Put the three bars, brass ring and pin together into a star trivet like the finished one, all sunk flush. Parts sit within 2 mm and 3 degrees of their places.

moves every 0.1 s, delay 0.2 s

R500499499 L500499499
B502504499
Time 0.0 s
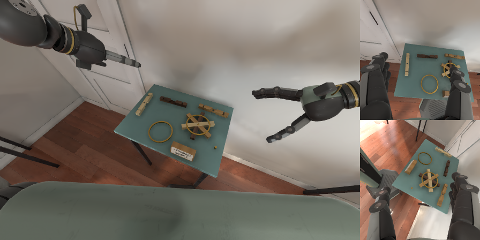C554 R568578311427567515490468594126t500425645i523574647m500574647r477574647e647548229 L446562357529568567593496464126t500576645i523426647m500426647r477426647e364536274

B507513498
B514525496
B520536494
B526546493
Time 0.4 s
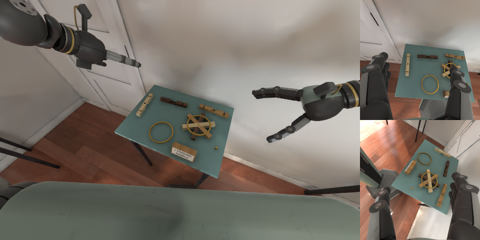C554 R567578312427567515490468594126t500425645i523574647m500574647r477574647e647548230 L445561358529568567593497463126t500576645i523426647m500426647r477426647e363536275

B529551492
B530553492
L501499498 B529550492
B526545492
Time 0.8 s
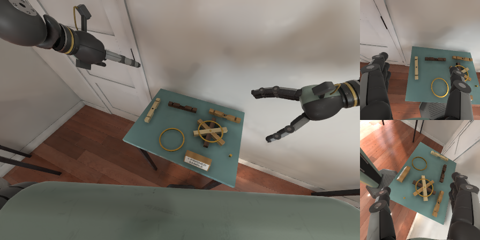C554 R567578312428567515490468594126t500425645i523574647m500574647r477574647e650548229 L445562358529568567593496464126t500576645i523426647m500426647r477426647e367536272

B521538493
B515528495
L502498497 B508515498
hold
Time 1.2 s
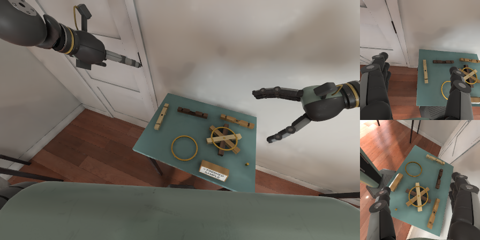C554 R568578311428567515490468594126t500425645i523574647m500574647r477574647e648548229 L446562357530568567593496463126t500576645i523426647m500426647r477426647e365536274

hold
hold
hold
hold
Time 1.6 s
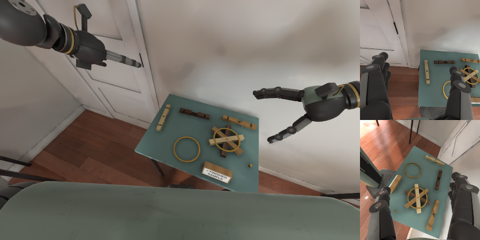C554 R568578311427567515490468594126t500425645i523574647m500574647r477574647e647548229 L446561357529568567593496463126t500576645i523426647m500426647r477426647e364535275

hold
hold
hold
hold
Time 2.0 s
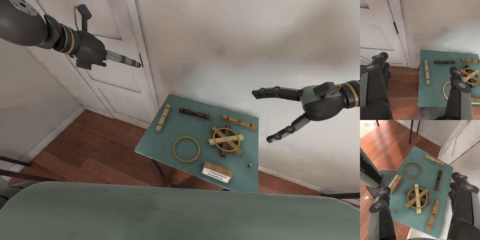C554 R568578311427567515490468594126t500425645i523574647m500574647r477574647e648548229 L446562357529568567593496464126t500576645i523426647m500426647r477426647e365536274

hold
R505509505498502497500t500503500i500497500m500497500r500497500
R512520512496505493500t500506500i500494500m500494500r500494500
R519531520494509489500t500509500i500491500m500491500r500491500
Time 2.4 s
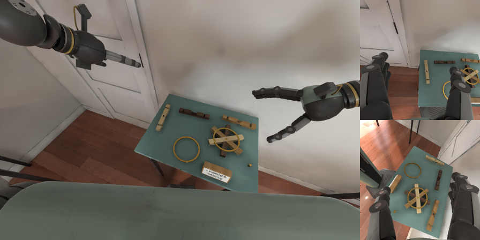C554 R568578312428567515490468594126t500425645i523574647m500574647r477574647e647548230 L446561357529568567593496464126t500576645i523426647m500426647r477426647e364536274

R525538524492511487500t500510500i500490500m500490500r500490500
R528544527491512485500t500510500i500490500m500490500r500490500
R529546528491512483500t500508499i500490499m500490499r500490499
R528544527492512483500t500506499i500489499m500489499r500489499
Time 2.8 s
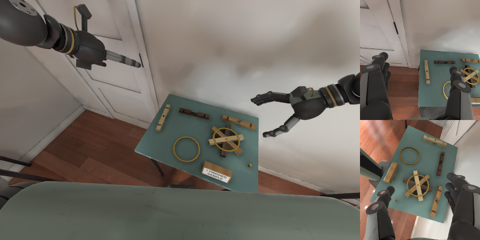C554 R577593321442579516499479598109t500435646i523562647m500562647r477562647e648550239 L446562357529568567593496464126t500576645i523426647m500426647r477426647e364536274

R526542526492512484500t500506500i500489500m500489500r500489500e494509538
R526543527492512485500t500507500i500489500m500489500r500489500e492502537
R528544529492513484500t500508499i500489500m500489500r500489500e490497541
R529546529491513483500t500509500i500489500m500489500r500489500e486496545
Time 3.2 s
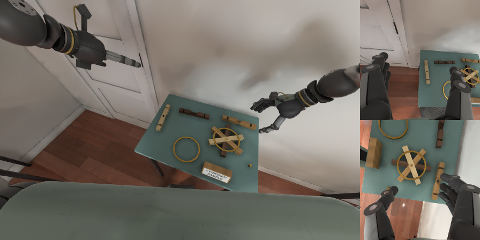C554 R589612334464592513513491599088t500443645i523549646m500549646r477549646e646555256 L446561357529568567593496464126t500576645i523426647m500426647r477426647e364536274

R530548530491513483500t500509500i500489500m500489500r500489500e482495548
R527544528493511484500t500510500i500489500m500489500r500489500e480493545
R522538523494510486500t500510500i500495500m500495500r500495500e478490541
R515531514496507491500t500510500i500496500m500496500r500496500e483492530
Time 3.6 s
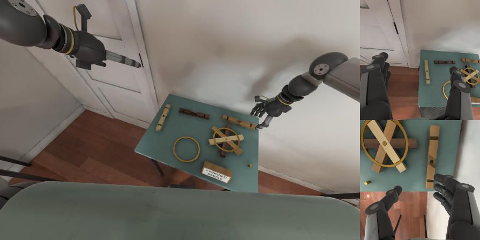C554 R602633347488599504530499595066t500452645i523536647m500536647r477536647e639554274 L446562357529568567593496464126t500576645i523426647m500426647r477426647e364536274

R508525507499504495500t500510500i500497500m500497500r500497500e488496518
R503516501t500511500i500496500m500496500r500496500e494498508
R501508499t500505499
Rt500501500i500499500m500499500r500499500
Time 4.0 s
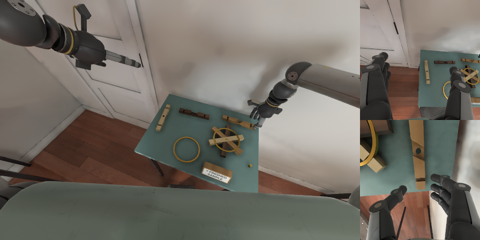C554 R608646352500600500538500593049t500463645i523530647m500530647r477530647e632551287 L446562357529568567593496464126t500576645i523426647m500426647r477426647e364536274

R500500499500500500500t500502500i500499500m500499500r500499500
Rt500506499i500497500m500497500r500497500
Rt500517496i500492498m500492498r500492498
R499499499t500501500i500501500m500501500r500501500
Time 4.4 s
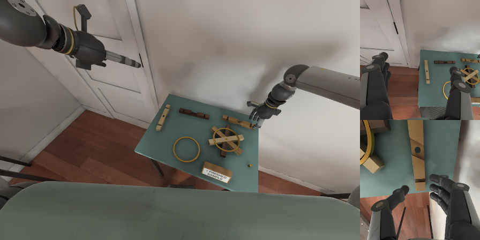C554 R608648352500600500538500593043t500467645i523528647m500528647r477528647e632551287 L446562357529568567593496464126t500576645i523426647m500426647r477426647e364536274

Rt500498501i500503501m500503501r500503501
Ri500504501m500504501r500504501
hold
hold
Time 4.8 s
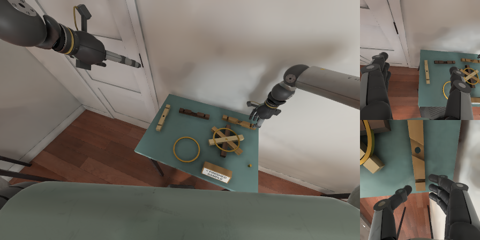C554 R608648352500600500538500593037t500472644i523527647m500527647r477527647e632551287 L446562357529568567593496464126t500576645i523426647m500426647r477426647e364536274

R499498499t500499500
hold
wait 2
R498508500
R496516502
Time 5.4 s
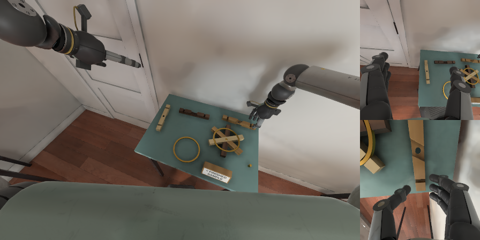C554 R608647352500600500538500593039t500471645i523528647m500528647r477528647e632551287 L446562357529568567593496464126t500576645i523426647m500426647r477426647e364536274

R497518501
R499516500t500502500i500498500m500498500r500498500
R500510499t500505500i500495500m500495500r500495500
Rt500508500i500491500m500491500r500491500
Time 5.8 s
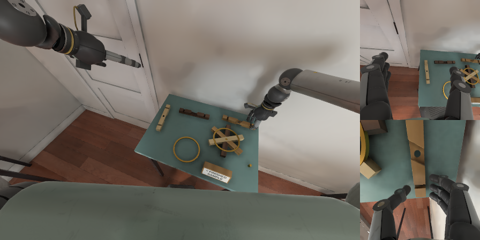C554 R607653353500600500538500593040t500471645i523528647m500528647r477528647e631554289 L446562357529568567593496464126t500576645i523426647m500426647r477426647e364536274

R500500499t500511500i500489500m500489500r500489500
Rt500503500i500499500m500499500r500499500
Rt500507498i500496499m500496499r500496499
Rt500516494i500492497m500492497r500492497
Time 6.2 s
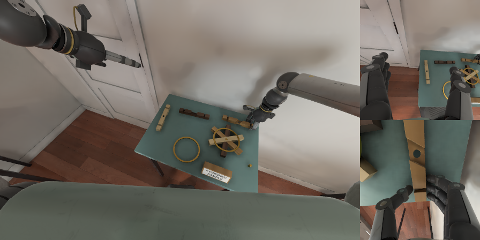C554 R607656353500600500538500593025t500477645i523520647m500520647r477520647e630555290 L446562357529568567593496463126t500576645i523426647m500426647r477426647e364536274

R500497499t500525489i500486495m500486495r500486495
R500486499t500524489
R498474500500499500500t500524489i500486495m500486495r500486495
R490467505500495500500i500485495e495483506
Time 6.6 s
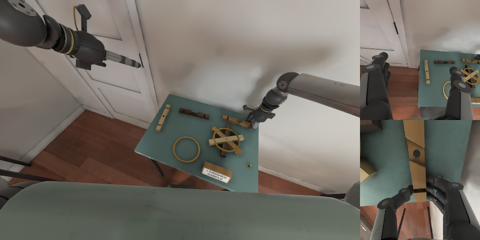C554 R607656353500600500538500593020t500481644i523519646m500519646r477519646e630555289 L446562357529568567593496464126t500576645i523426647m500426647r477426647e364536274

R480467511500490500500e488476514
R465479520500482500500e478482526
R452492527500475500500e465492538
R444499531499472500500e459496541
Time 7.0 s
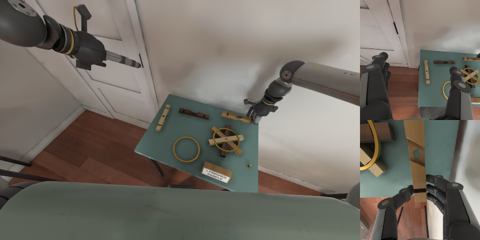C554 R602643356500600500531500595020t500481644i523519646m500519646r477519646e629548291 L446561357529568567593496463126t500576645i523426647m500426647r477426647e364536274

R441500532500471501500e454499540
R439498531500472501500e450499537
R439499529500472500500e443498535
R437499530501472500500
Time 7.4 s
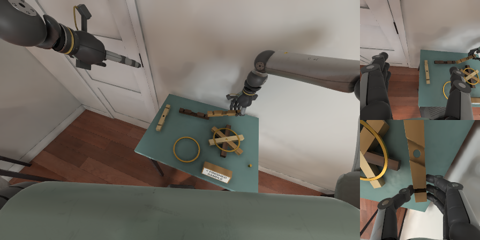C554 R579642368500600500491500600020t500481644i523519646m500519646r477519646e612545307 L446562357529568567593496464126t500576645i523426647m500426647r477426647e364536273

R437499529501473501500
R438500526500473501500
R447501522500477500500
R464507514501485500500
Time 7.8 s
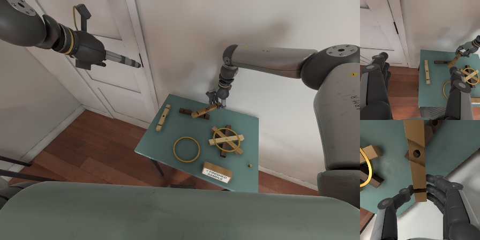C554 R552642381500600500451500587020t500481644i523519646m500519646r477519646e586545320 L446562357529568567593496464126t500576645i523426647m500426647r477426647e364536274

R484513505501493501500
R497512501
R502507499
R502503499
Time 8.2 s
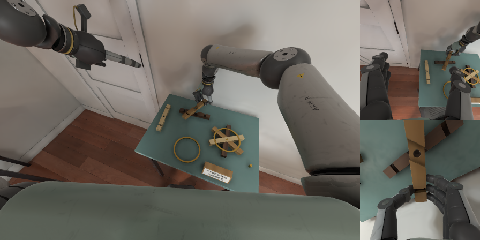C554 R535645388500600500431500572020t500481644i523519646m500519646r477519646e567549324 L446562356530568567593496464126t500576645i523426647m500426647r477426647e365536273

R501502498
R500502498
hold
hold
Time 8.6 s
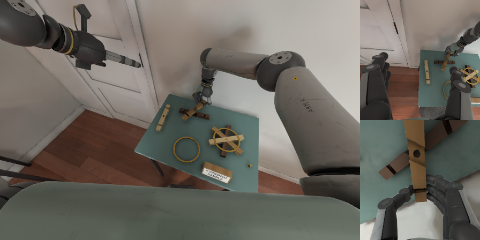C554 R535648388499600500431500572020t500481644i523519646m500519646r477519646e566551324 L446562357529568567593496464126t500576645i523426647m500426647r477426647e364536273

R502500498
hold
hold
hold
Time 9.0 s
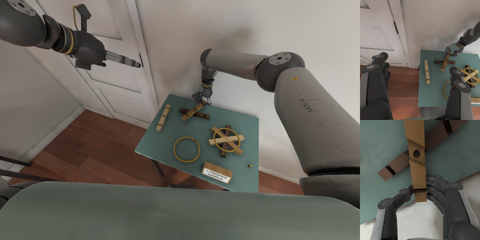C554 R535648388500600500431500572020t500481644i523519646m500519646r477519646e566551324 L446562357529568567593496464126t500576645i523426647m500426647r477426647e365536273

hold
hold
R502499498
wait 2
R501498498
hold
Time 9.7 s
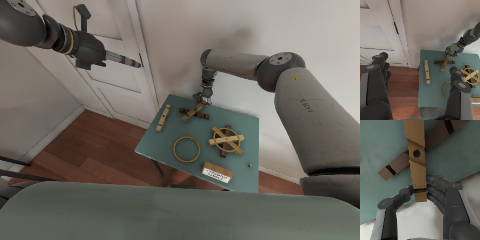C554 R535648388499600500431500572020t500481644i523519646m500519646r477519646e566551324 L446562357529568567593496464126t500576645i523426647m500426647r477426647e365536273

R501499498
R501501496501500500500
R501503494501500501500
R501503494501500501500
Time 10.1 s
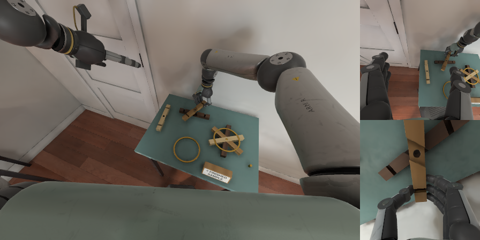C554 R535648388500600500431500572020t500481644i523519646m500519646r477519646e567551324 L446562357529568567593496463126t500576645i523426647m500426647r477426647e365536273

R501503496501500501500
R501503497
R501503498
R500504499
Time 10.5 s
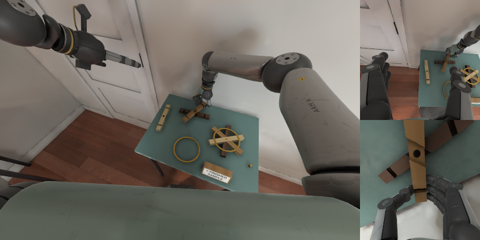C554 R535650386499600502431498572020t500481644i523519646m500519646r477519646e570552324 L446562357529568567593496463126t500576645i523426647m500426647r477426647e364536273

R500504498501500499500
R500503498502500498500
R499501497504500496500
R499500496504500496500
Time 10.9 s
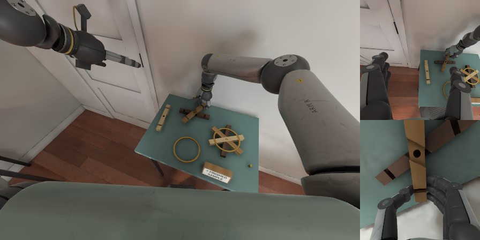C554 R535652386500600503431498572020t500481644i523519646m500519646r477519646e570553323 L446562357529568567593496464126t500576645i523426647m500426647r477426647e365536273

R499499497504500497500
R500499498503500498500
R501499499501500499500
R502499500
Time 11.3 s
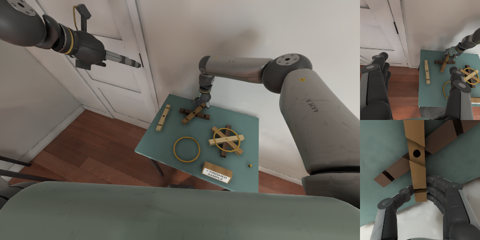C554 R534653386505600508431497572020t500481644i523519646m500519646r477519646e571552324 L446562357529568567593496464126t500576645i523426647m500426647r477426647e365536273

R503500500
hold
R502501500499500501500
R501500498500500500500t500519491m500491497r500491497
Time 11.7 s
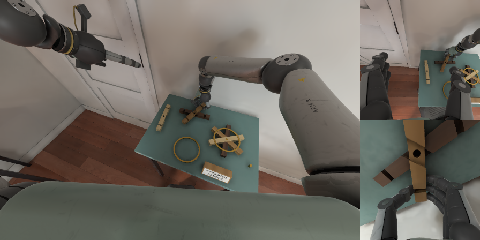C554 R535653386505600508431497572012t500485643i523517646m500515645r477515645e571552324 L446562357529568567593496464126t500576645i523426647m500426647r477426647e365536273

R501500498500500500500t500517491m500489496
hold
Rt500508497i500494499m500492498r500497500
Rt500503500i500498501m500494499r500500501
